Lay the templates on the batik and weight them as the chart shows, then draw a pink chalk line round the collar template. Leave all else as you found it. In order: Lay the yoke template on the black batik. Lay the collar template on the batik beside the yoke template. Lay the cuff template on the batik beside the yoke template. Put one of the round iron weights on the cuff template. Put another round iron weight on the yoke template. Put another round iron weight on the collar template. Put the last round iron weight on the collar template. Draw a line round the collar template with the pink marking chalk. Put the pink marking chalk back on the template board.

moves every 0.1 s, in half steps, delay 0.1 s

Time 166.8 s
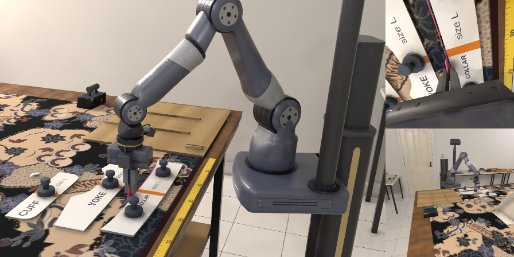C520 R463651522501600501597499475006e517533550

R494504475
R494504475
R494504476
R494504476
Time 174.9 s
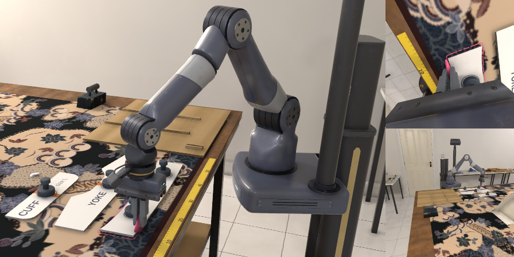C520 R475651486500600500405500532006e521538532

R510506531
R510506531502498501500
R510506531
R511506529
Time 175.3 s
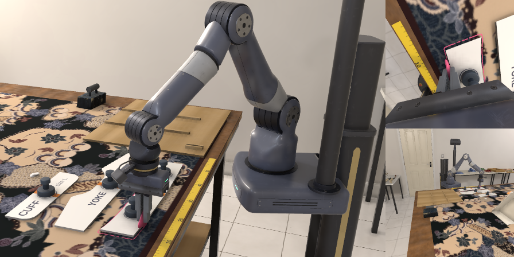C520 R477651491500600499405500531006e523536535

R511506529
R510506531
R508506531503498499500
R510506531
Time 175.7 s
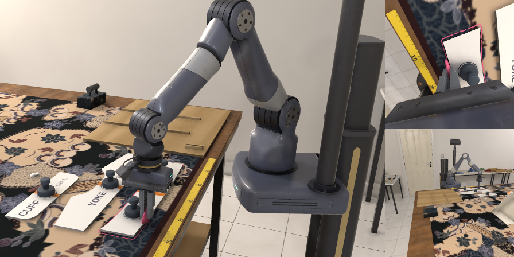C520 R478651496500600500405500530006e524534538

R510506531
R511506529
R511506529
R510506531501498498500
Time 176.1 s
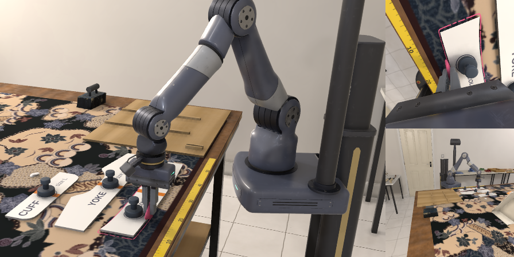C520 R480651501500600500404500530006e525532540

R510506531
R510506531
R511506529502498501500
R511506529
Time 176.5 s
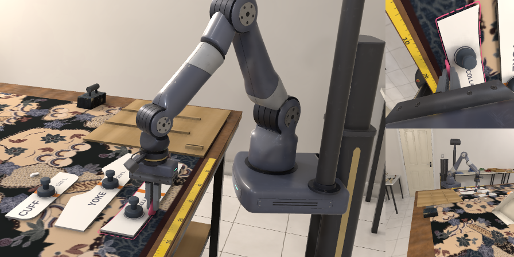C520 R481651505500600500404500528006e526530543

R510506531
R510506531
R508506531
R508506531501498498500
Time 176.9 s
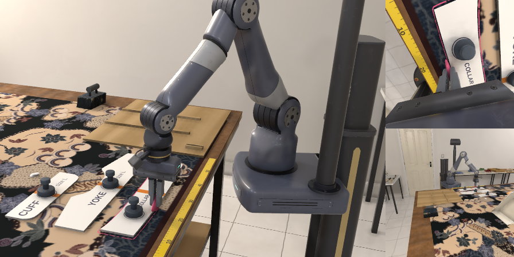C520 R482651510500600500404500528006e527529545

R510506531
R510506531
R510506531503498499500
R510506531
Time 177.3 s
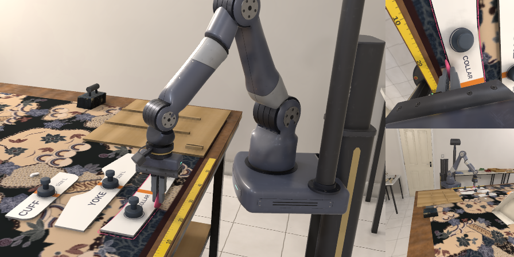C520 R484651515500600500404500527006e528527548

R508506531
R508506531
R510506531
R511506529502498501500
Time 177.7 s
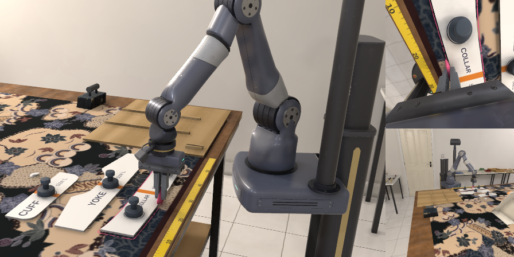C520 R485651520500600500404500527006e529526550

R508506520
hold
hold
R505506517
R508506526
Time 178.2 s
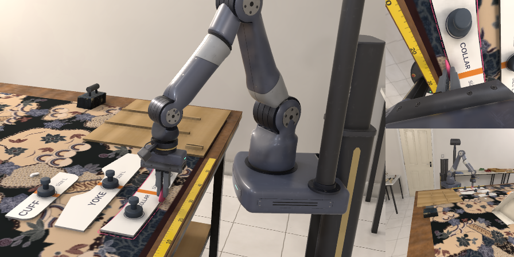C520 R486651521500600500403500526006e529525551

R510506531
R510506531501498498500
R510506531
R508506531
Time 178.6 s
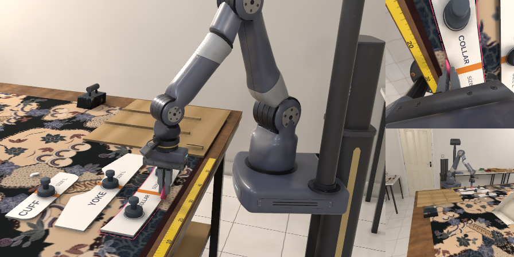C520 R487651527500600499403500525006e530524554

R509506529
R509506529
R510506531503498499500
R510506531
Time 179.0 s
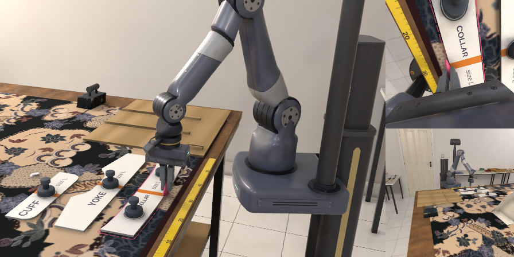C520 R488651531500600499403500525006e531523557

R510506531
R508506531
R509506529502498501500
R509506529
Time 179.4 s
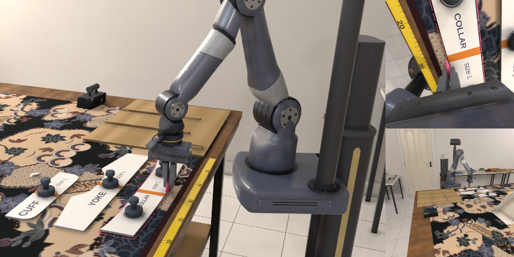C520 R489651536500600500403500524006e532522559

R509506529
R508506531501498498500
R510506531
R510506531
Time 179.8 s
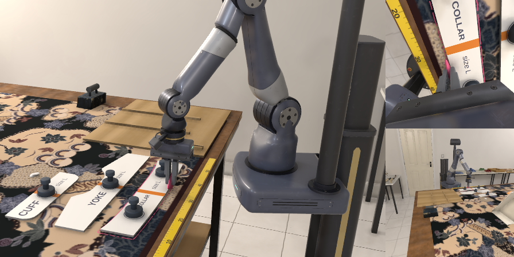C520 R491651541500600500403500523006e533521561

R509506529
R509506529
R509506529
R509506529503498499500
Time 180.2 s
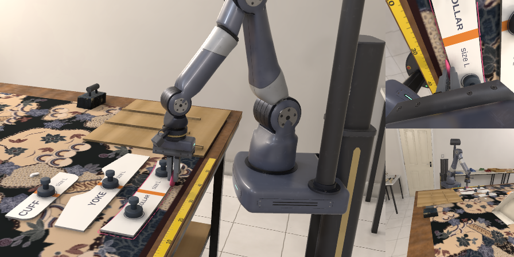C520 R492651546500600499403500523006e534520564

R509506529
R508506531
R508506531500498500500
R509506529
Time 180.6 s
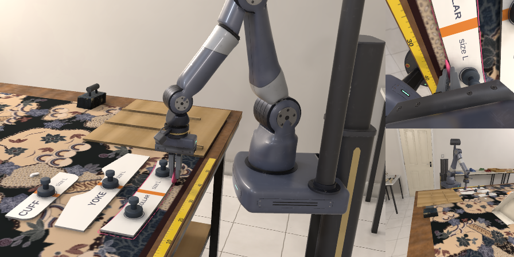C520 R493651551500600500402500522006e535520566

R509506529
R509506529503498499500
R509506529
R509506529
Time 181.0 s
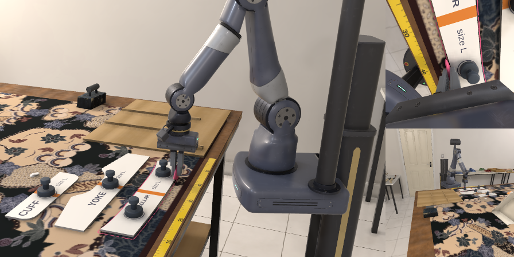C520 R494651555500600500402500521006e536519568

R508506531
R507506528500498500500
R507506528
R509506529
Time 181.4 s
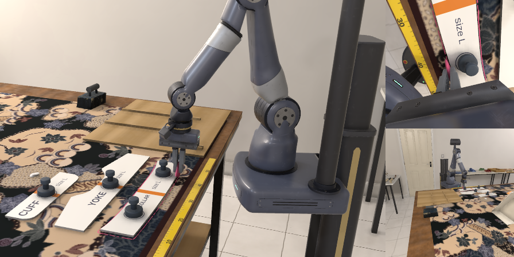C520 R495651561500600499402500520006e537519570

R509506529
R509506529503498499500
R507506528
R507506528
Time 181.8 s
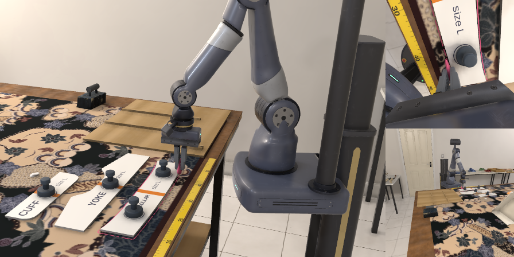C520 R496651566500600500402500519006e538518572

R506506530500498500500
R507506528
R507506528
R507506528
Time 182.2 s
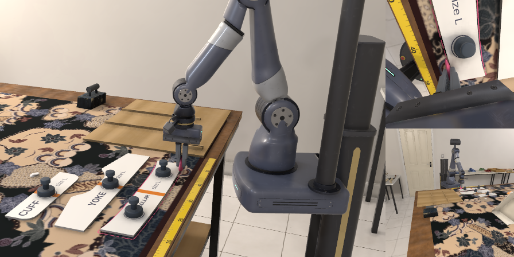C520 R497651571500600499402500519006e539518574

R509506529503498499500
R509506529
R507506528
R505506527
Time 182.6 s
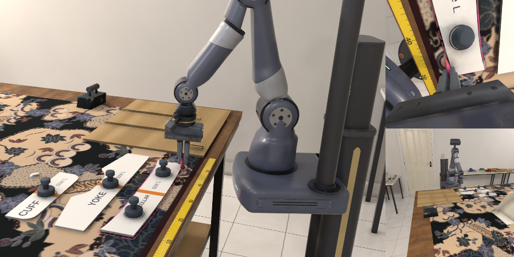C520 R498651575500600500402500518006e539518576

R504506518
hold
R502506505
hold
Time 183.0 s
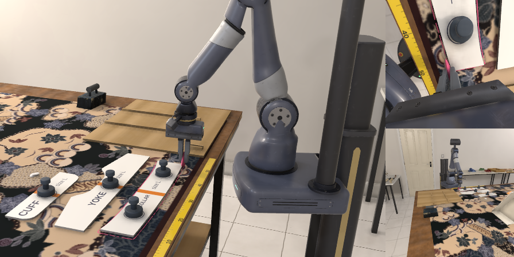C520 R498651577500600500402500518006e539518577

R502502505
R502488505
R503470510501506498500
R506460530508536496500
R512464555515570495500
